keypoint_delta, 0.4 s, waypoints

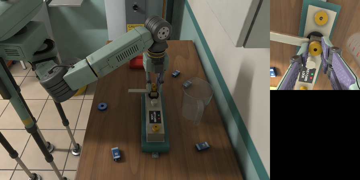R 68 553 616, 0 100 -1, 98 0 20, 23. Base. Camera 702, -1 68 73, 100 2 0

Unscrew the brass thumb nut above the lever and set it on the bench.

R500499502527500475477500528 B500500500
